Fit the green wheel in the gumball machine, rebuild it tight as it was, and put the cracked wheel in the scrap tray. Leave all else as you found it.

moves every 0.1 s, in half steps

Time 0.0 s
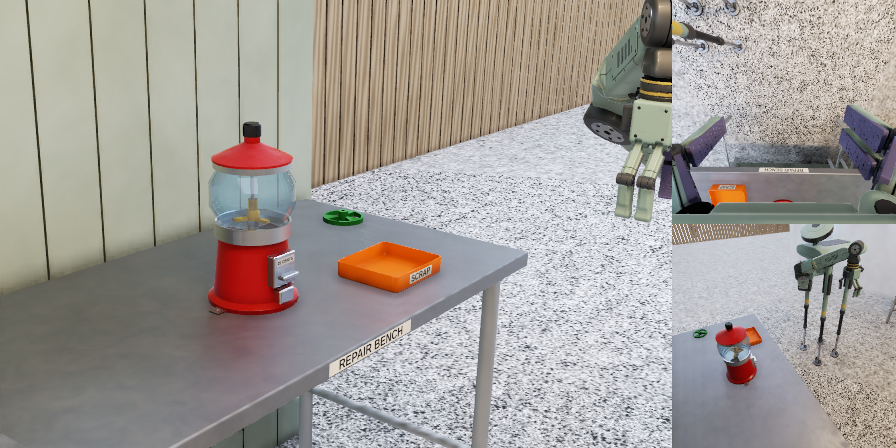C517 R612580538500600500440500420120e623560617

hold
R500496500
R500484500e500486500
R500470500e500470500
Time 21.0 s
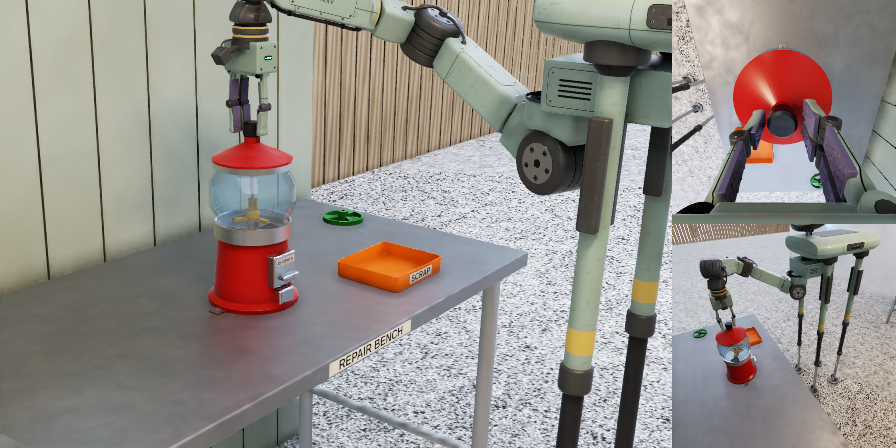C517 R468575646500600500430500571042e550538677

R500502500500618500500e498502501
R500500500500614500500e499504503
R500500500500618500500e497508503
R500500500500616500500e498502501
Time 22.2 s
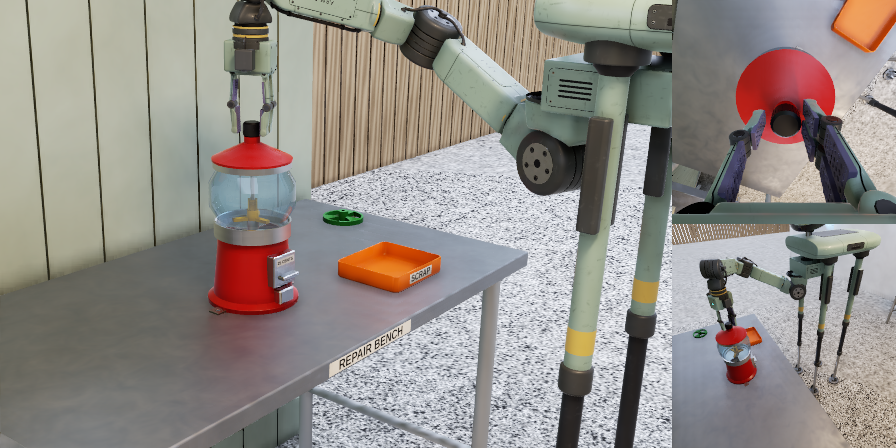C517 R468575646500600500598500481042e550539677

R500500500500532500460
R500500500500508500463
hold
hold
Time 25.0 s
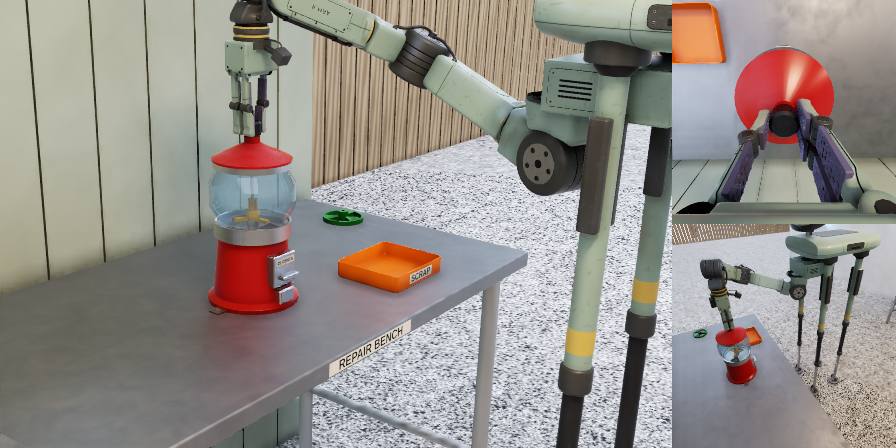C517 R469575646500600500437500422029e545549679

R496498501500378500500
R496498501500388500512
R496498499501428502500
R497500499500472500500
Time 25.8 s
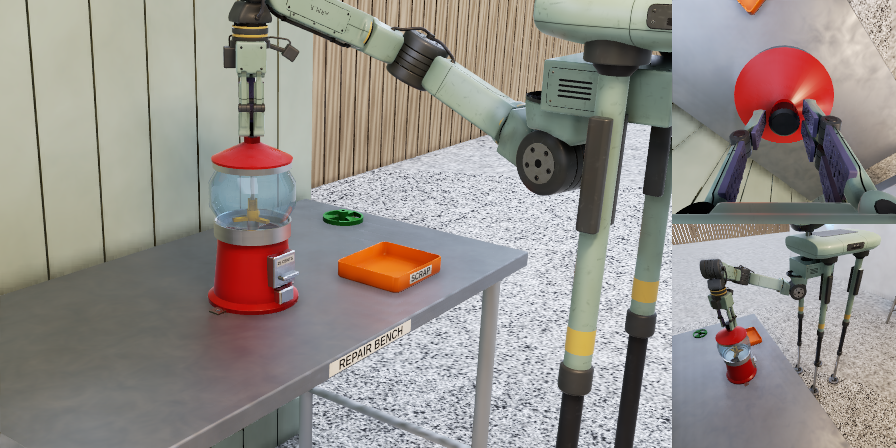C517 R468575646500600500506500400042e545549679

R500500500500614500500
R500500500500618500500
R500500500500618500500e513472495
R501500502500614500500
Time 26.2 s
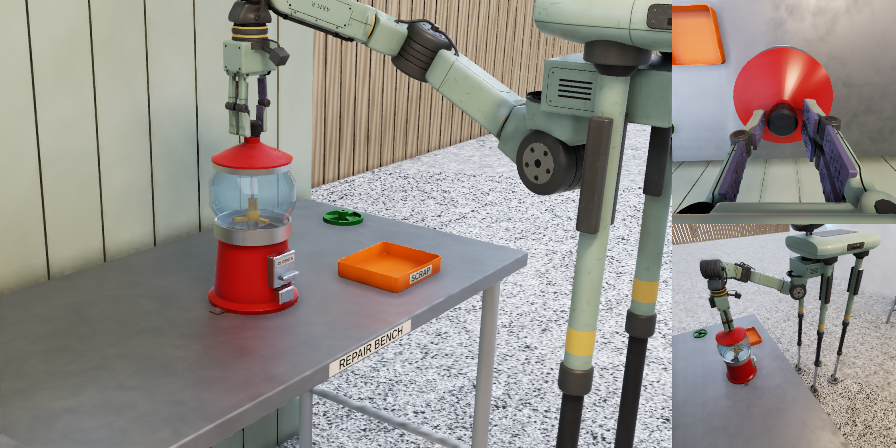C517 R468575646500600500428500431042e547544678

R501498502500618500500
R500500500500616500500
R500500500500616500500
R500500500500618500500e507486495
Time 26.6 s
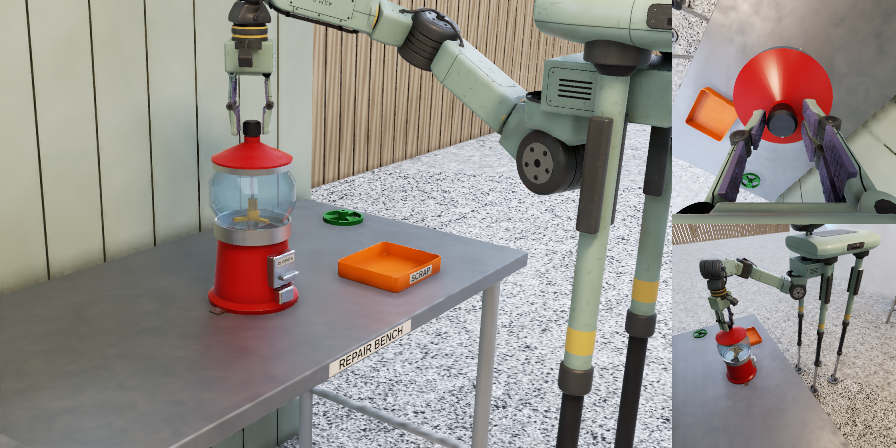C517 R468575646500600500401500512042e549539677

R500498500498616501500e504496499
R500500500500618500500e501504502
R500500500500618500500e501502502
R499500498500618500500e503498501
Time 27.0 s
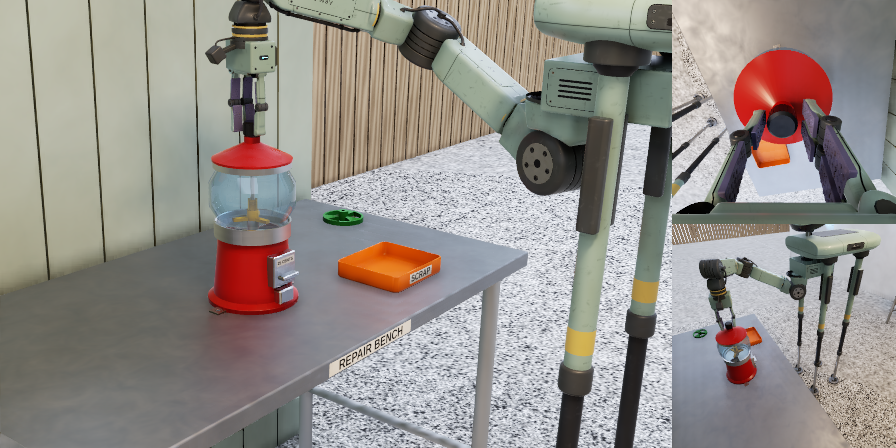C517 R468575646500600500446500584042e549539677

R500500500500618500500e501502502
R500500500500616500500
R500500500500616500500e500502500
R500498500500616500500
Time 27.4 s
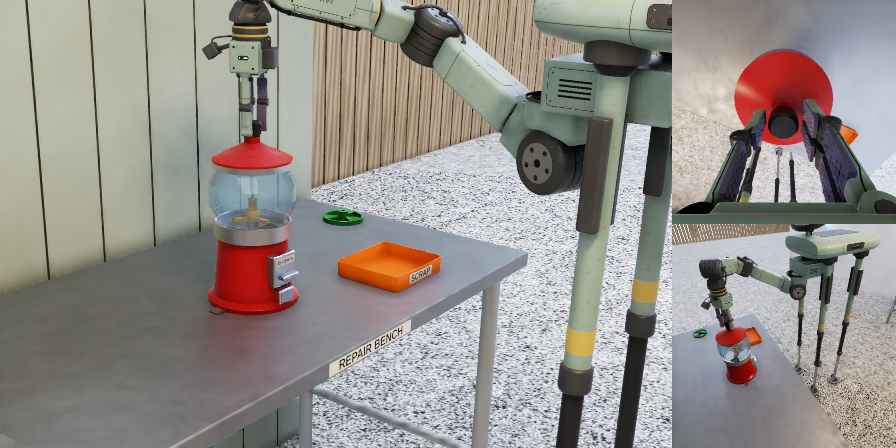C517 R468575646500600500520500598042e550538677

R500502500500618500500e499504503
R500500500500618500500e501500502
R500500500500616500500e497506503
R500500500500608500460e498502501
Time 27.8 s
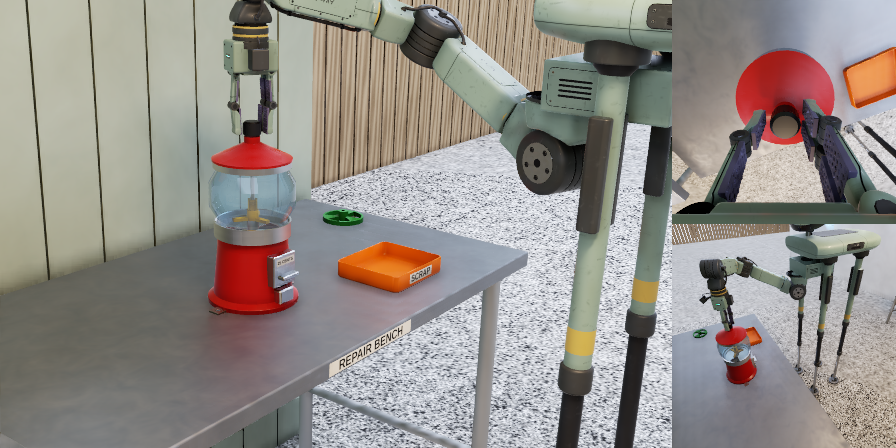C517 R468575646500600500593500536042e550539677

R500500500500572500460
R500500500500532500460
hold
hold
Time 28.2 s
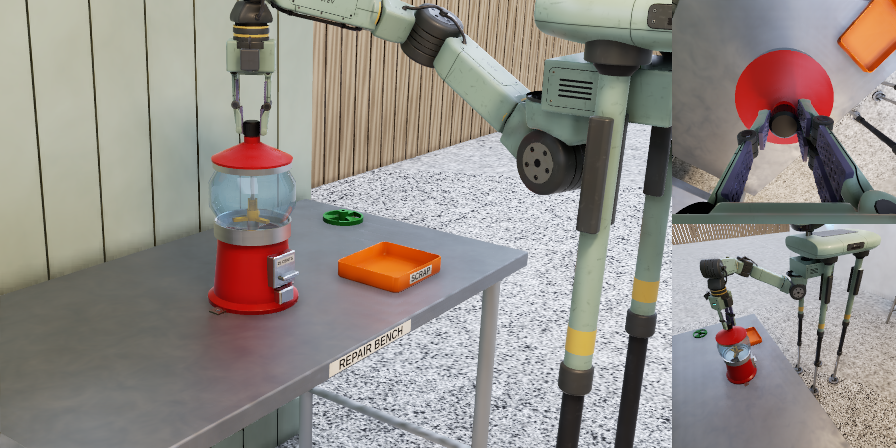C517 R469575646500600500600500502030e550538677

hold
hold
hold
R497500499500450500500
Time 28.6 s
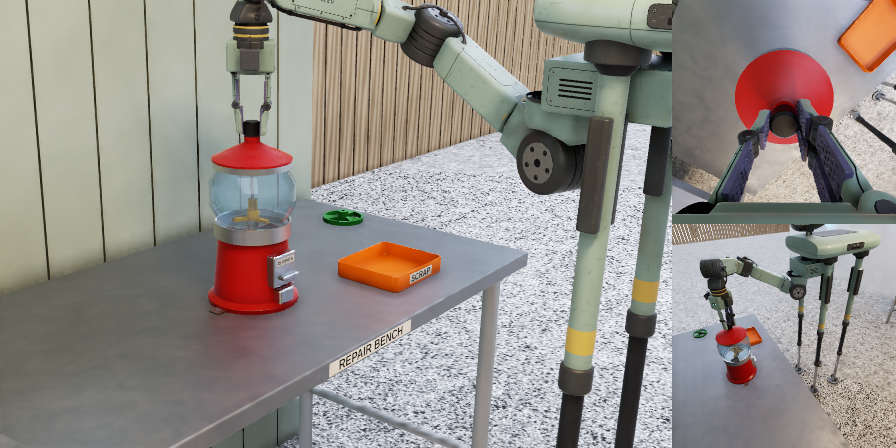C517 R469575646500600500600500502029e550538677

R497500499500400500500
R497500499500382500500
R497500499500380500500
R498500501500380500500
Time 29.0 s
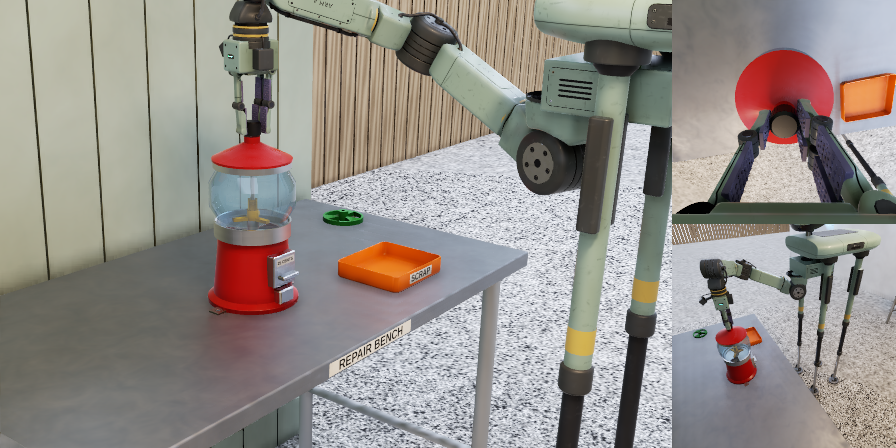C517 R468575646500600500569500573029e548542678

R498500501500378500500
R498500501500380500500
R498500501500380500500
R498500501500382500500
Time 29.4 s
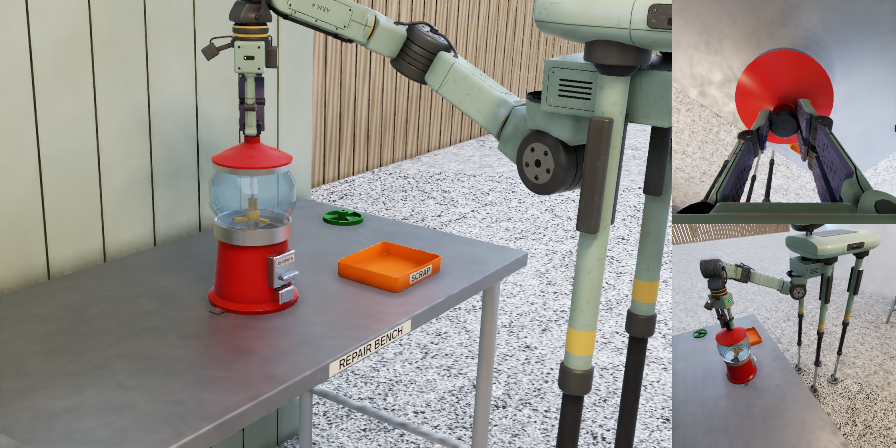C517 R468575646500600500487500599029e546547679

R498500501500378500500e500504500
R499500503500380500500
R497500503500380500500e502498499
R497500503500380500500e501492497
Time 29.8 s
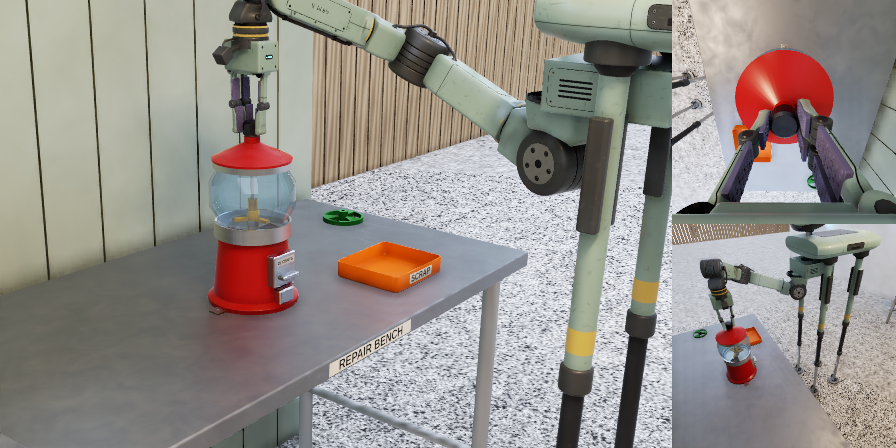C517 R469575646500600500414500551029e545548679

R497500503500382500500
R497500503500382500500e498504501
R497500503500378500500e502496499
R494500502500378500500
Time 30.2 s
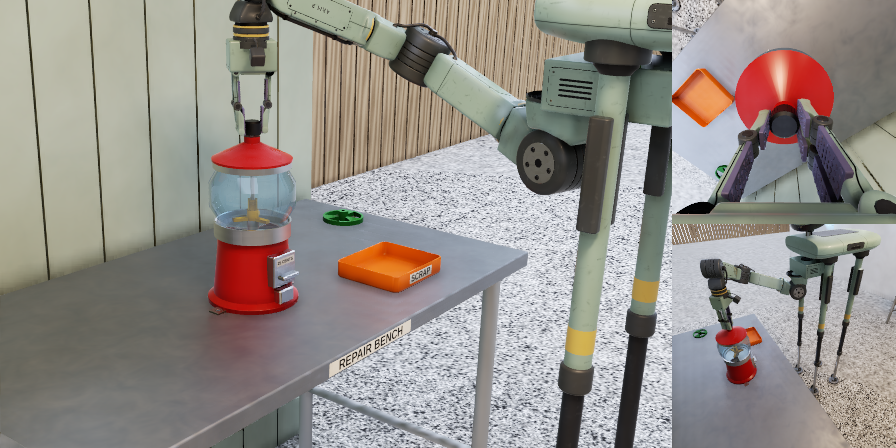C517 R469575646500600500406500467029e546547679

R494500502500378500500e495506498
R494500502500380500500e501494497
R494500502500378500500
R494500502500376500500
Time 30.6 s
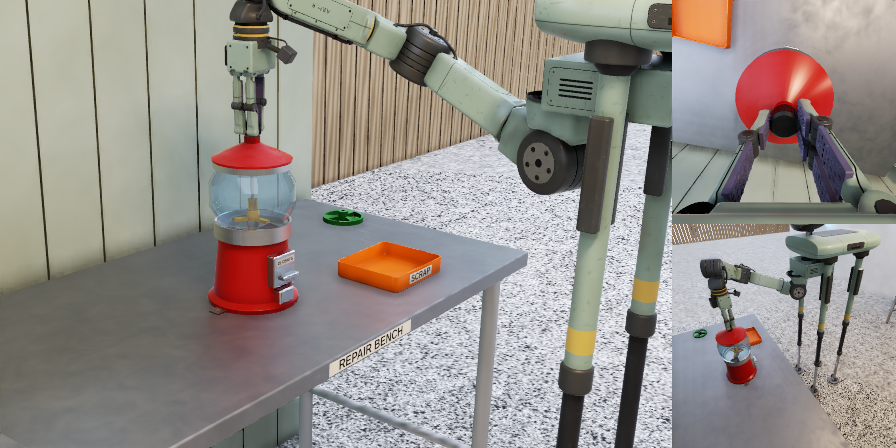C517 R469575646501600500467500406029e545548679

R494500502500386500513
R494500500501428502500
R497500499500474500500
hold
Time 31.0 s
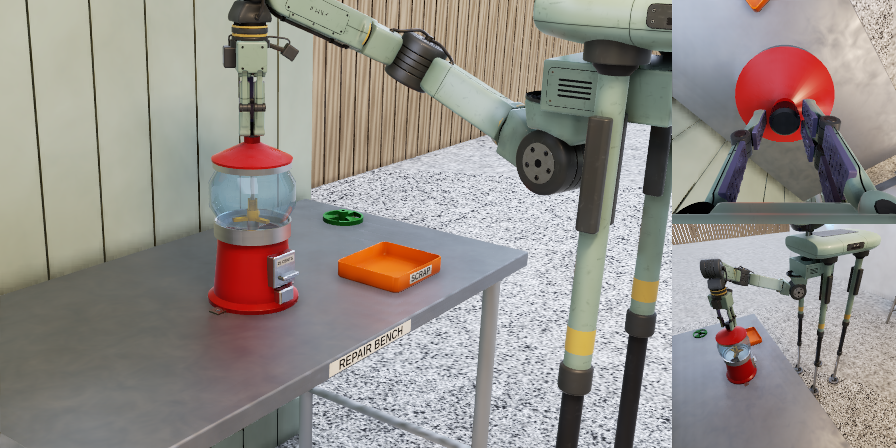C517 R468575646500600500520501402041e544550679

R501500502500508500500
R501502502500548500500
R500500500500590500500
R500498500500610500500
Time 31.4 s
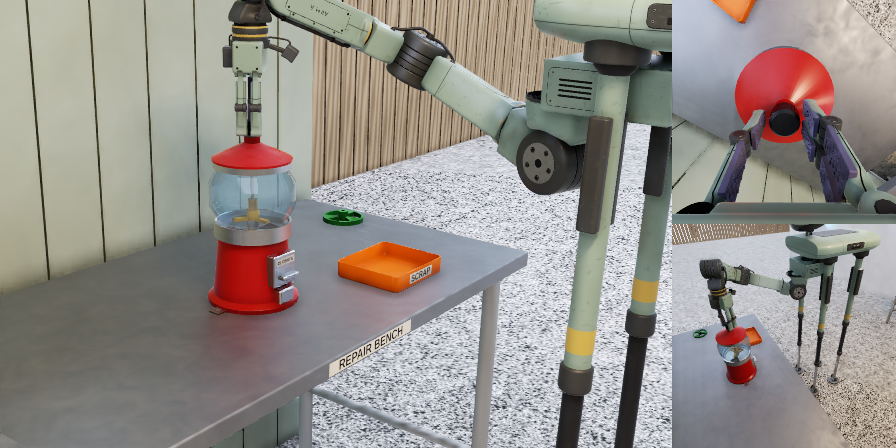C517 R468575646500600500485500401042e545549679

R500500500500612500500
R500500500500614500500
R499500498500612500500
R500500500500614500500
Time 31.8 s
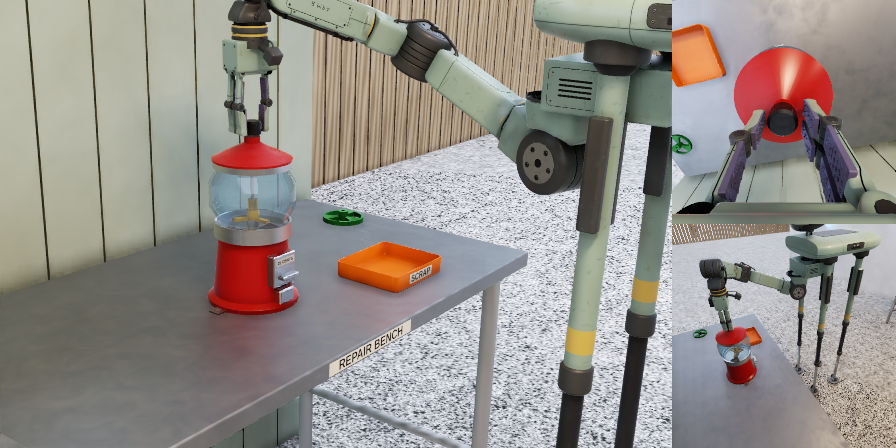C517 R468575646500600500422501437042e546545678

R500500500500612500500
R501500502500612500500e517472494
R500500500501616502500
R502498499500614500500
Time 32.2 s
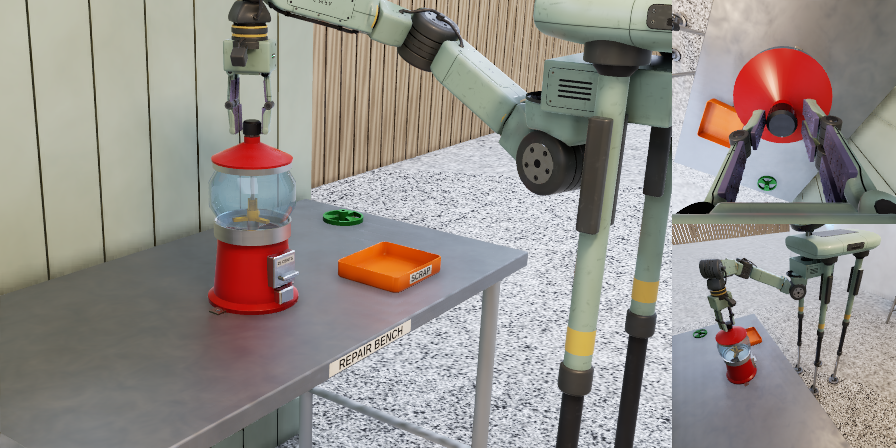C517 R468575646501600500401501517042e549539677

R500500500498614501500e503498501
R500500500498612501500
R500502500500614500500e499506503
R500498500500616500500
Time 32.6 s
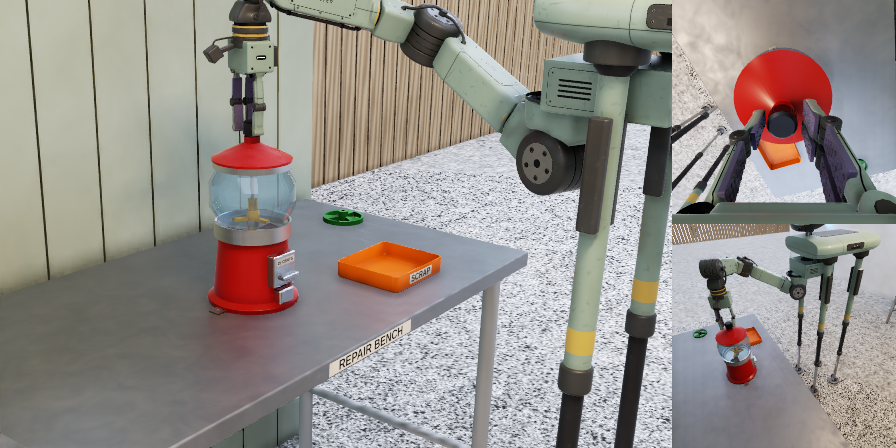C517 R468575646500600500458500591042e550538677

R499500498500614500500e498502501
R500498500500614500500e496504501
R500500500500614500500e500500500
R500500500500616500500e500500500
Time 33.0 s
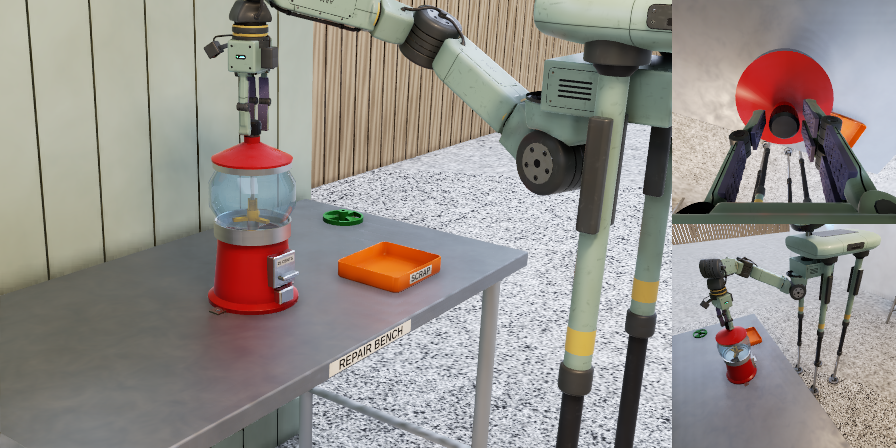C517 R468575646500600500541500591042e550538677

R500500500500616500500
R500502500500616500500e498502501
R500500500500616500500e498502501
R500500500500614500500e497508503
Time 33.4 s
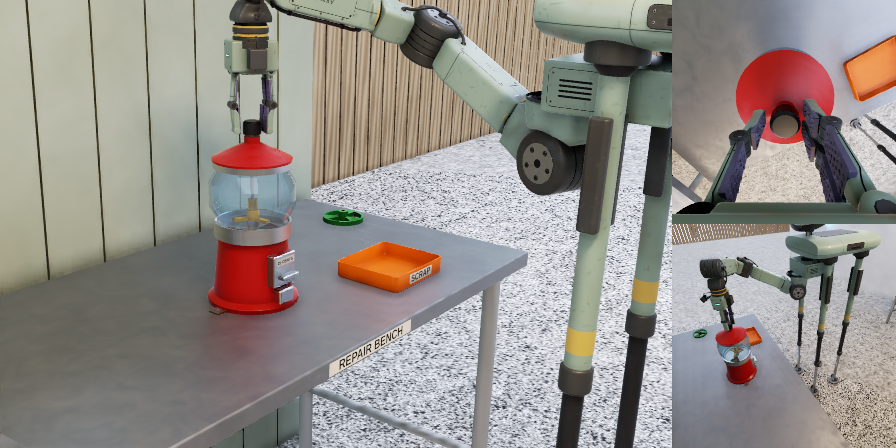C517 R468575646500600500596500528042e550538677

R500500500500604500460
R500500500500568500460
R500498500500532500460
R500500500500510500463
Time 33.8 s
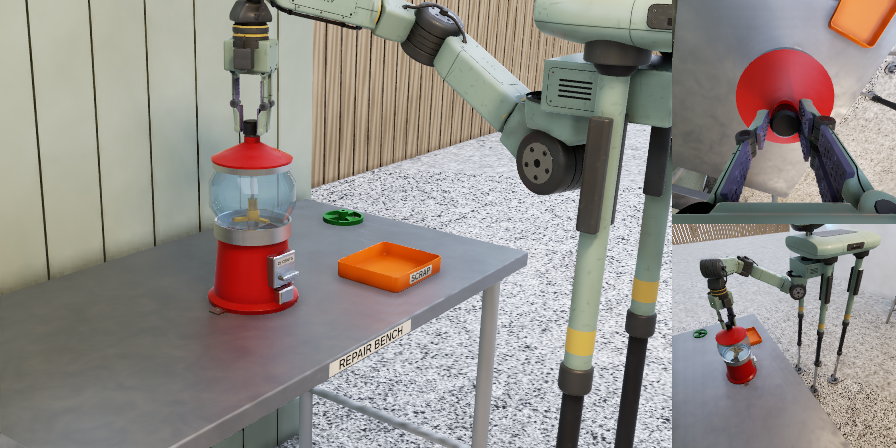C517 R469575646500600500597500475031e550537676

hold
hold
hold
hold
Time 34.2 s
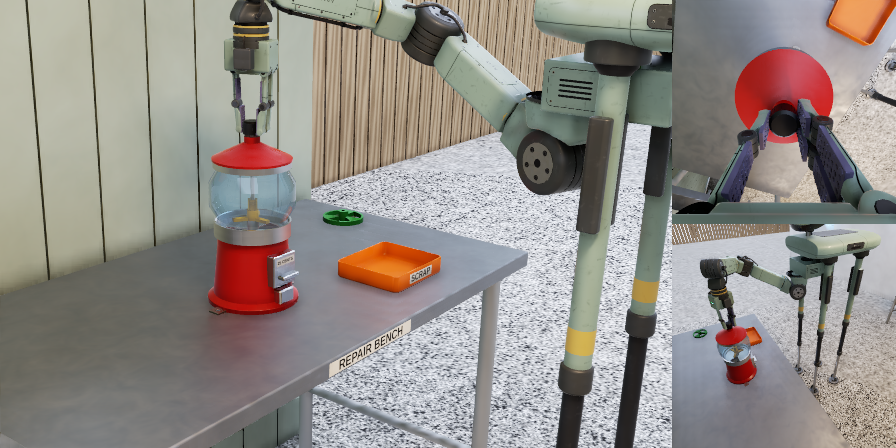C517 R469575646500600500596500473030e550537676

R496500501500452500500
R496500501500404500500e488528508
R496500501500384500500
R496500501500384500500
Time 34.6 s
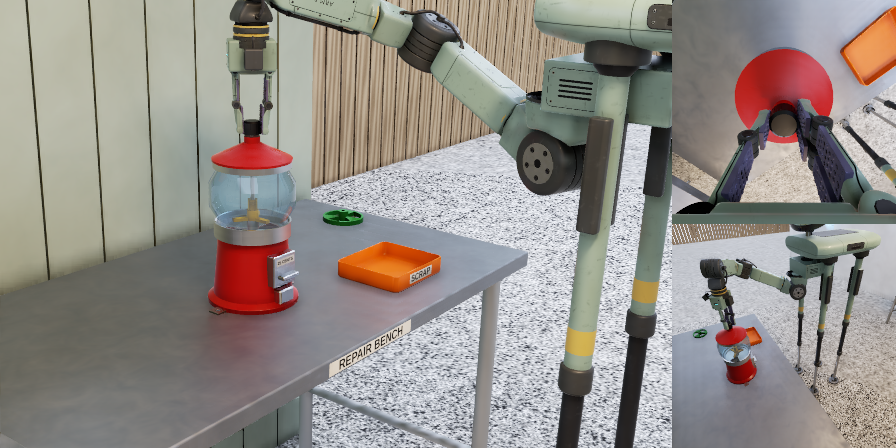C517 R469575646500600500596500529030e549541678

R496500501500384500500
R496500501500384500500
R496500501500382500500
R496500501500384500500
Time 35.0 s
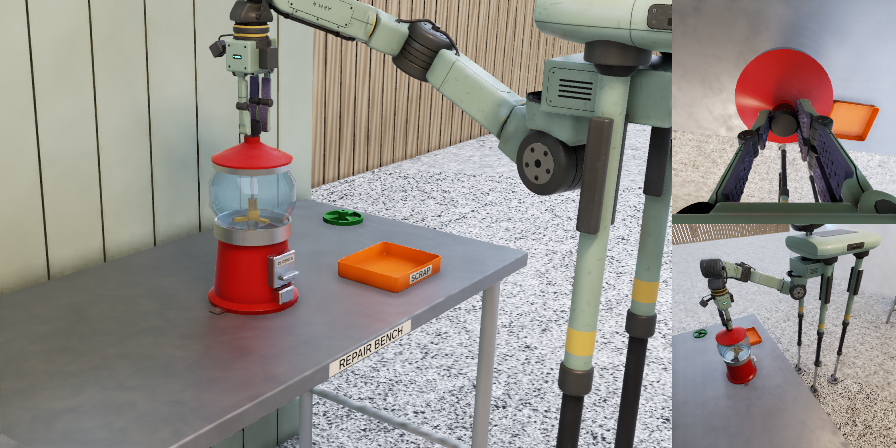C517 R469575646500600500541500591030e546546679

R496500501500382500500
R496500501500382500500e497502499
R496500501500384500500
R496500501500384500500
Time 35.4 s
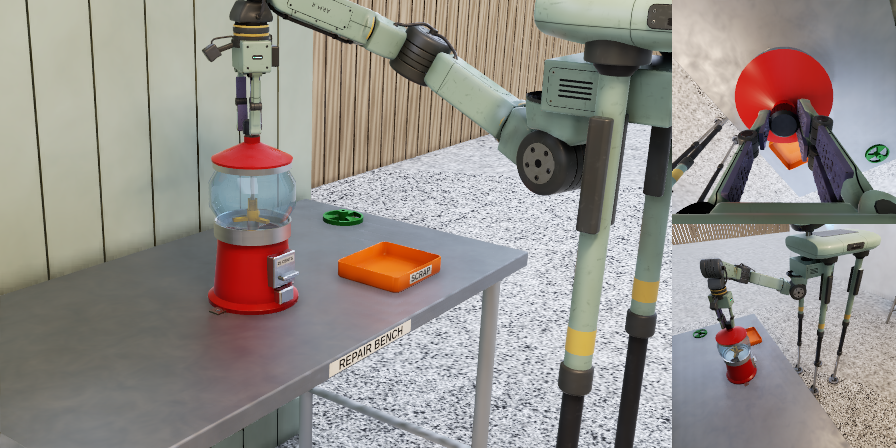C517 R469575646500600500457500590030e545548679

R496500501500382500500e501496497
R496500501500382500500
R496500501500382500500
R496500501500384500500e502496499
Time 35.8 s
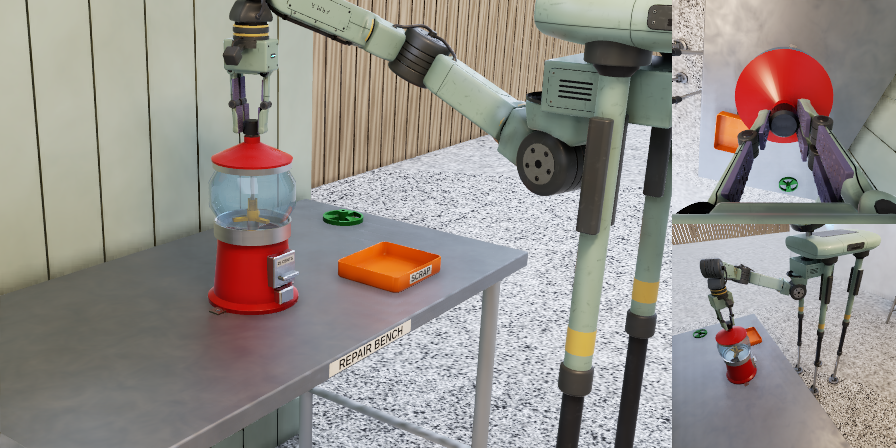C517 R469574646500600500404500526030e545549679

R496500501500382500500
R496500501500382500500
R496500501500380500500e501496497
R496500501500380500500e503488497
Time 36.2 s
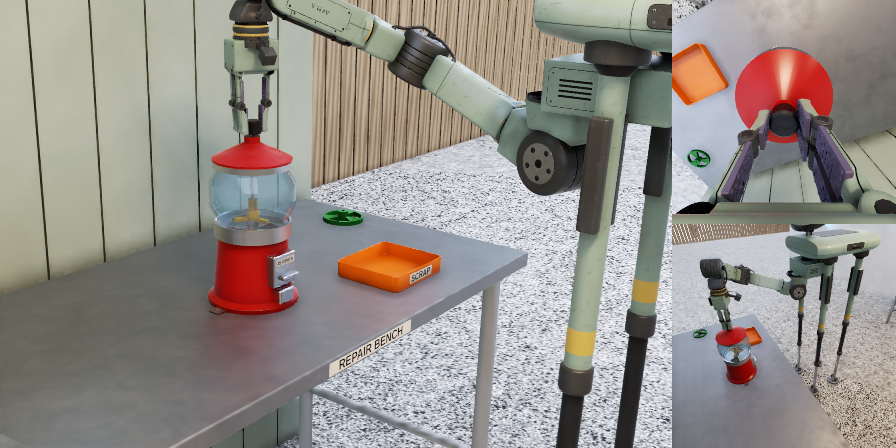C517 R469574646500600500418500443030e545548679

R496500501500382500500
R496498501500384500500
R496498501500384500500
R496498501500390500500e501494497
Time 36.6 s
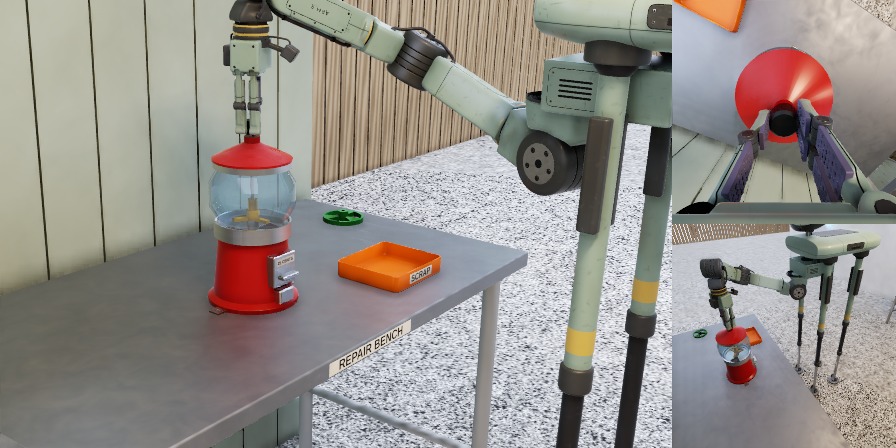C517 R469574646500600500479500402030e544550679

R498498501500430500500
hold
hold
hold
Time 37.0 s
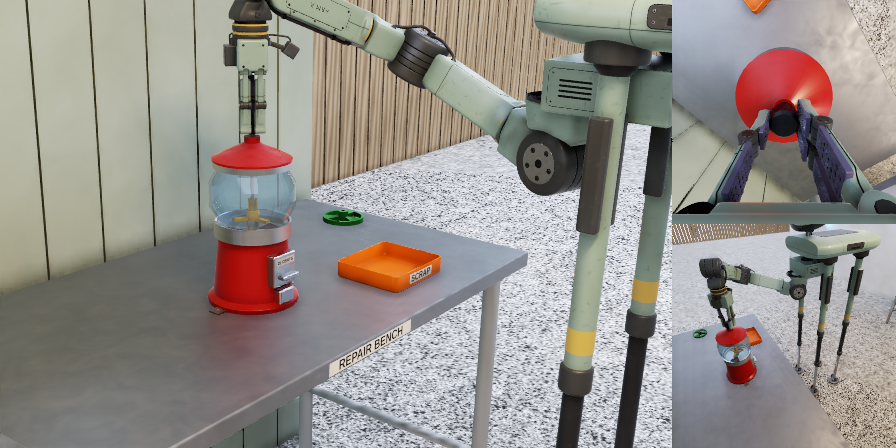C517 R468574646501600500520500402029e545548679

R498480501
R499462503
R505458515501506502500
R518470532501514502500
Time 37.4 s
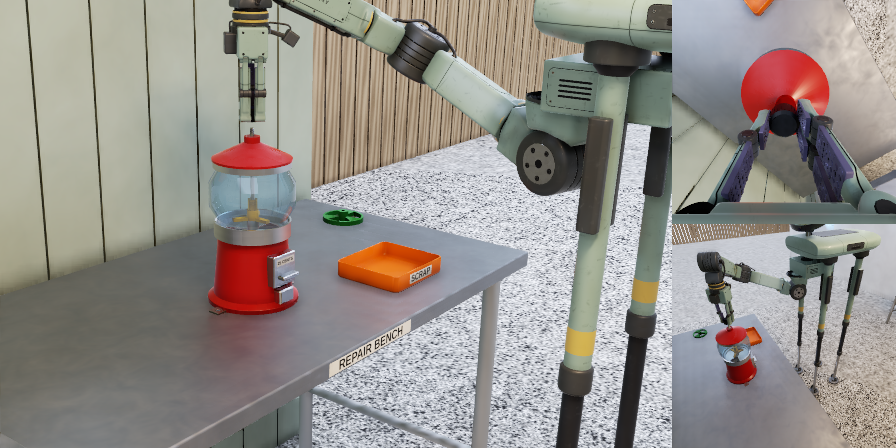C517 R469568647500600500518500402029e545545677

R531494559500528500500
R542518578500540500500
R549542591500548500500
R550560595499550498500e576524558
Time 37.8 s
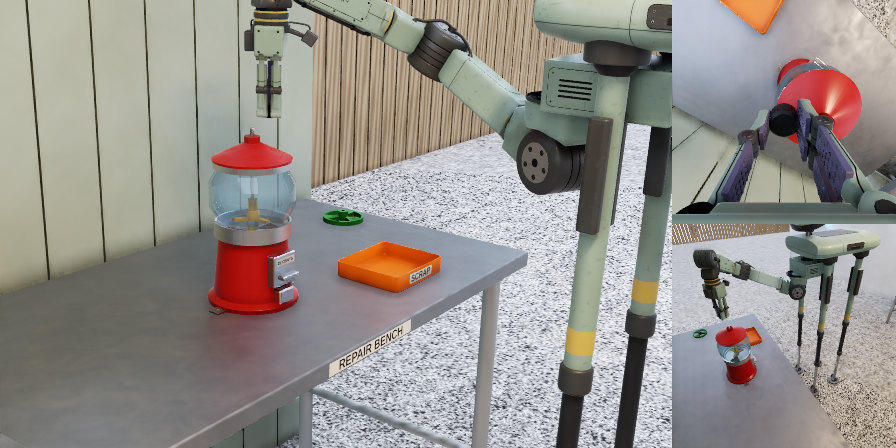C517 R477571663499600501490501401029e557547687

R548574589499550498500
R546586583500550500500
R543594574500550500500e571534541
R539596569500548500500e569516529
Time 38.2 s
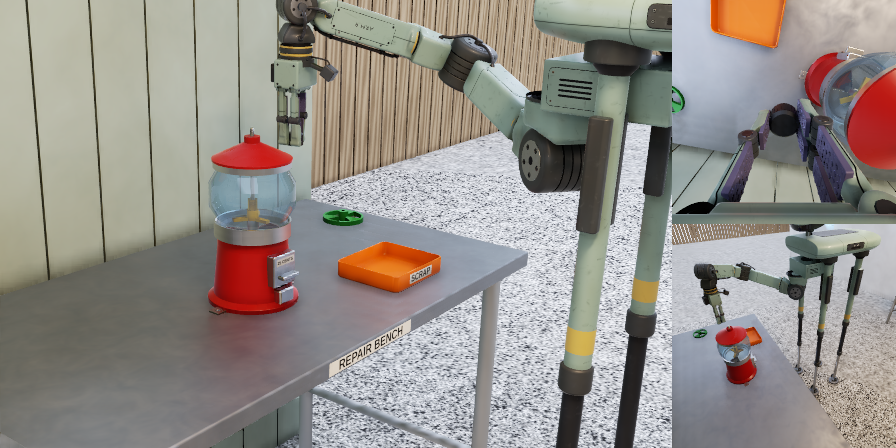C517 R487589681500600500454500411029e573554697

R540600566500548500500e562520525
R540602566500548500500e557534524
R538604565500546500500
R535602564500546500500
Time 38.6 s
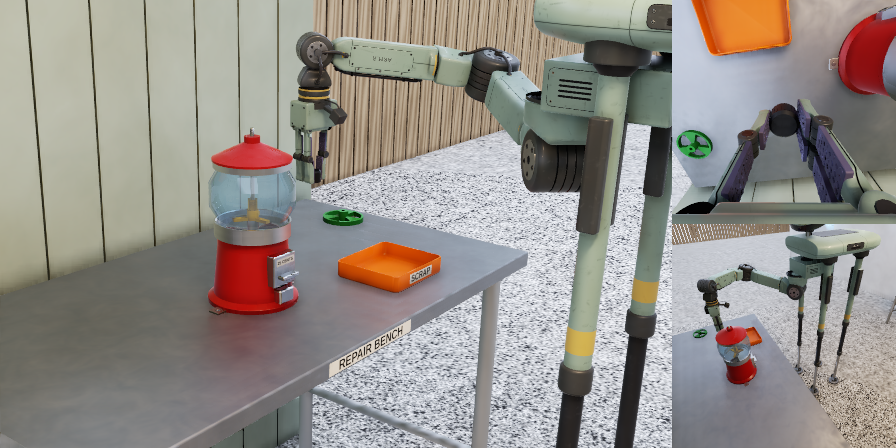C517 R496612696500600500425500434029e586561703

R536604561500546500500
R536604560500544500500
R532606555500540500500
R527602548500534500500
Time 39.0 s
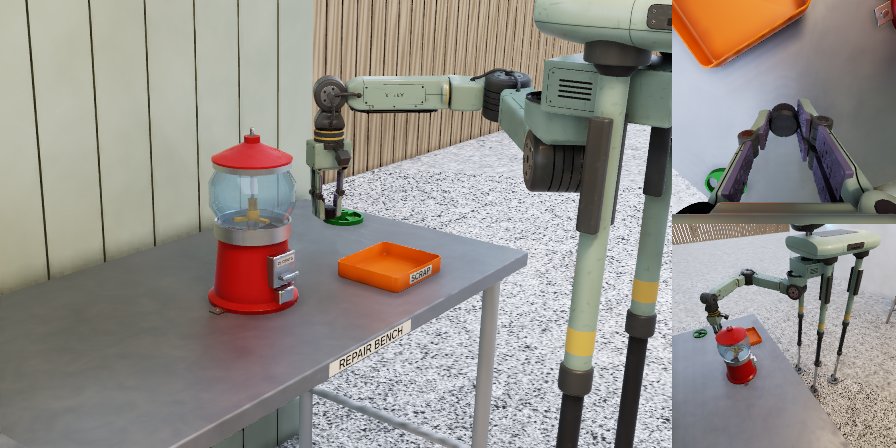C517 R503632708500600500409500459029e594572706

R520588533500524500500
R511574519503514501500
R505554509503506501500
R503536501
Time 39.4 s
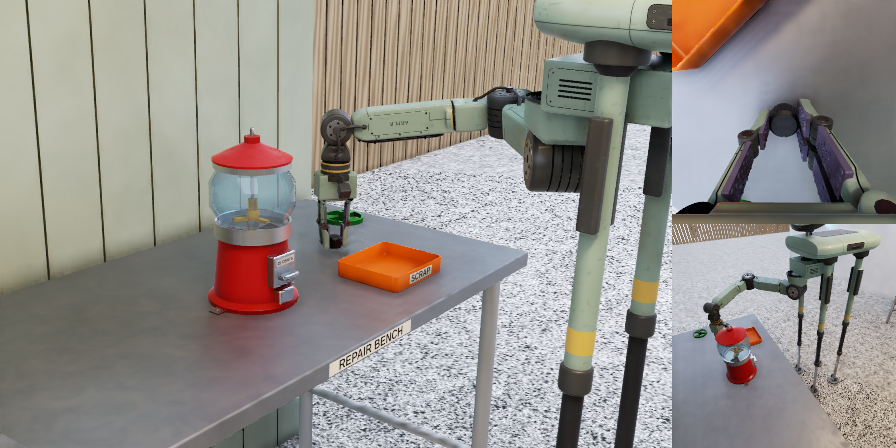C517 R507652714500600500403500474029e596580706

R500518500
hold
hold
R500502500500500500518
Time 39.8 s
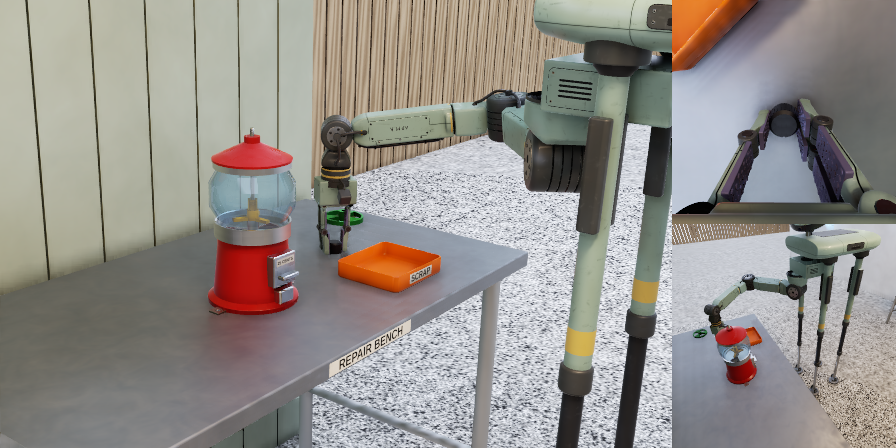C517 R507654714500600500403500474029e596581706

hold
hold
hold
hold
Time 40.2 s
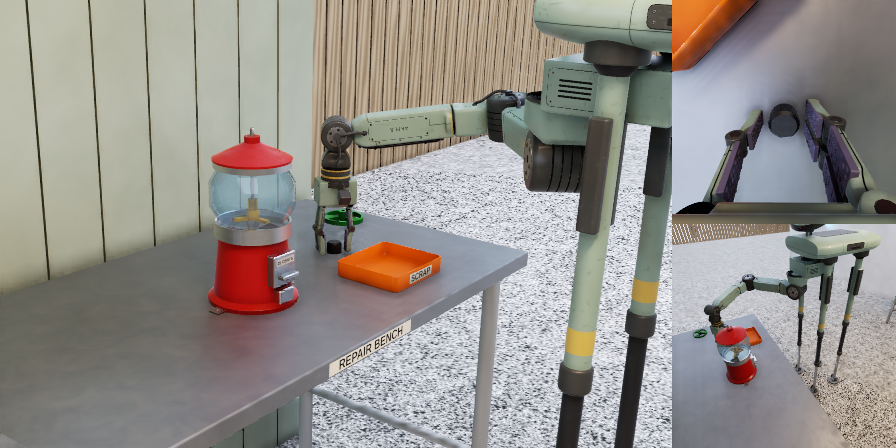C517 R507654714500600500403500474048e596581706

hold
R500496500
R500476500
R499452498
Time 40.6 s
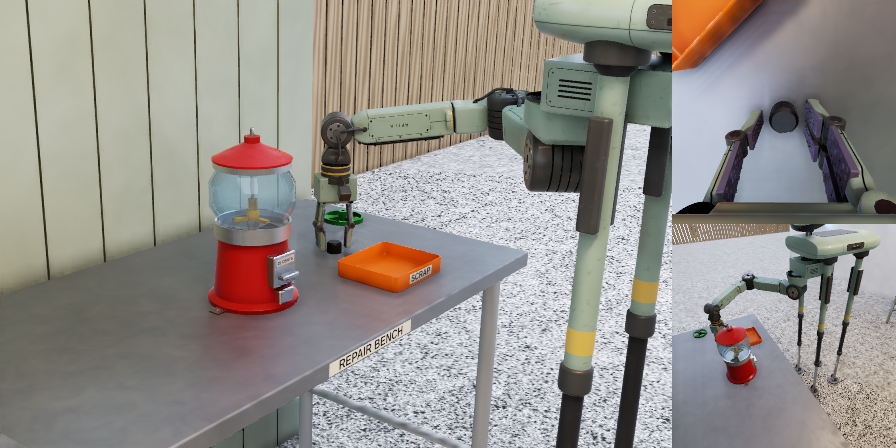C517 R507652714500600500403500474048e596580706

R492428488500506500500
R483410474500512500500
R475400458499518498500
R467396448499522498500
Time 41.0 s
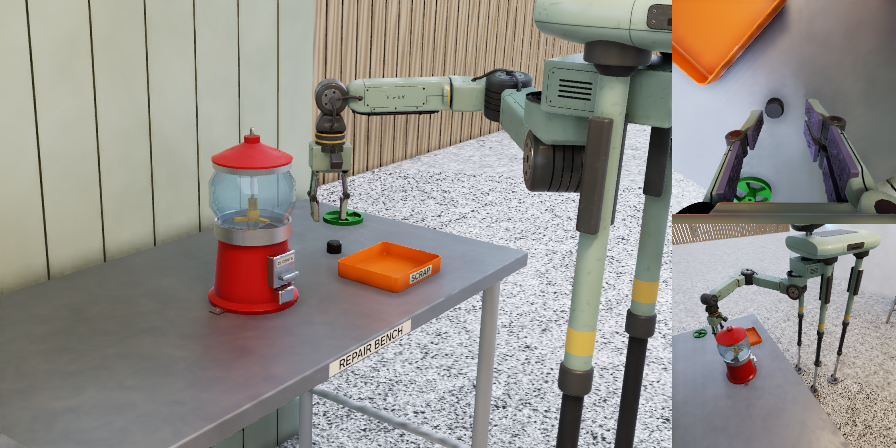C517 R504634709500600500402500482048e594570705

R460392440500526500500
R459394436498528501500
R461400437498528501500
R460402435500528500500
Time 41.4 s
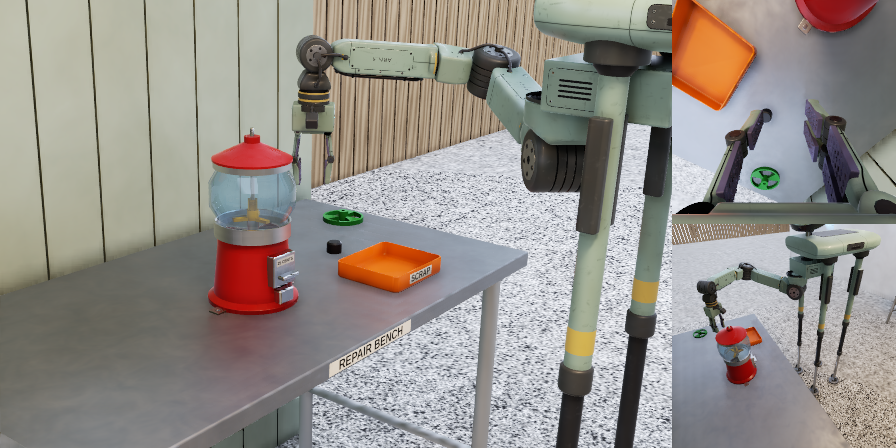C517 R494608694500600500400500505048e585557702

R459400432499528498500
R457402432499528498500
R457404430500528500500
R457410426500528500500
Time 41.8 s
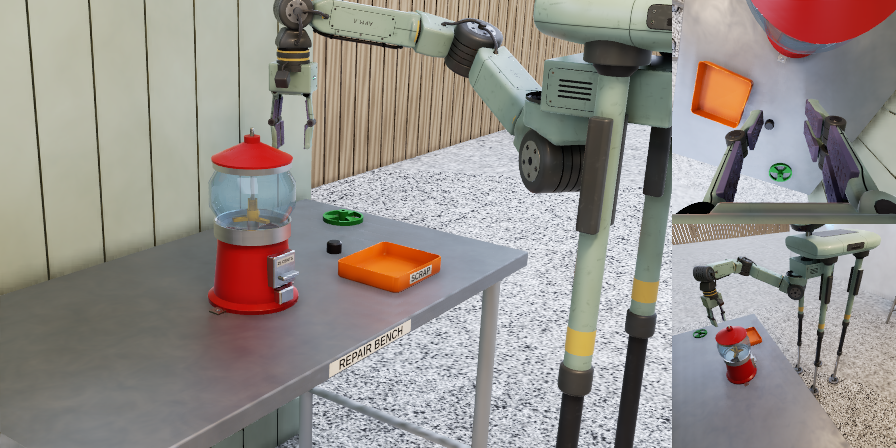C517 R485589680501600500403500524048e573545694

R456416418500528500500
R454426410500526500500
R454440404499524503500e431486454
R457456407498522501500e434496455
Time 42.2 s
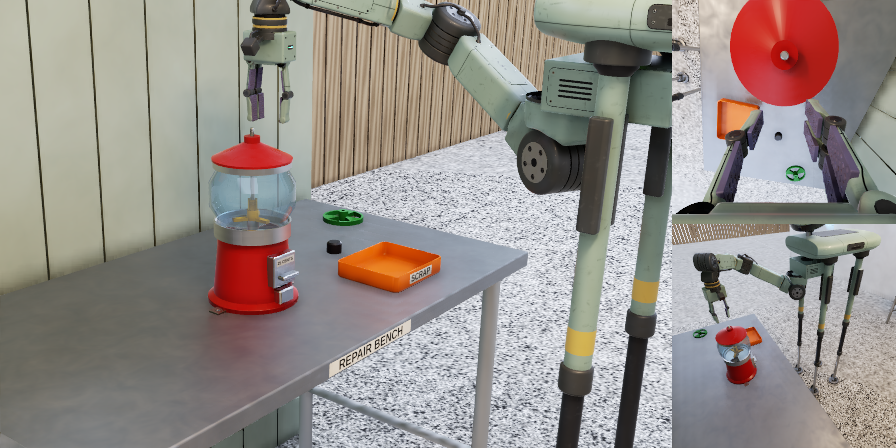C517 R474571658500600500410500545048e559537683

R461478420500518500500e445494458
R469498435500514500500
R482524460
R491540482501502502500
